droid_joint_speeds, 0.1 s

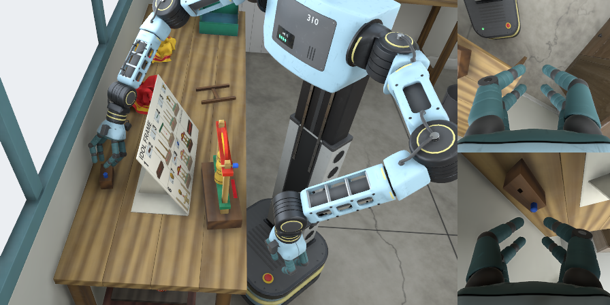R joints 55 47 -95 65 83 -18 -95, 586 -295 109, 52 24 -82, -42 91 0, 29, tips 19 -22 131, 19 23 130, -19 22 131, -19 -22 131. L joints 88 61 -122 98 -91 65 120, 403 330 192, -17 2 -99, 12 99 0, 24, tips 19 20 131, 19 -20 131, -19 -20 131, -19 20 131. Torso joints 894. Base. Camera 897 617 1098, -48 -52 -71, -78 62 7

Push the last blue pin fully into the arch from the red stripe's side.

[0.00, 0.00, 0.00, 0.00, 0.00, 0.00, 0.00, 0.74, 0.000, 0.000, 0.000, 0.000, 0.000, 0.000, 0.000, 0.000, 0.000, 0.000, 0.000, 0.000, 0.00, 0.00, 0.00, 0.00, 0.00, 0.00, 0.00, 0.78, 0.000, 0.000, 0.000, 0.000, 0.000, 0.000, 0.000, 0.000, 0.000, 0.000, 0.000, 0.000, 0.000, 0.000, 0.000, 0.00]
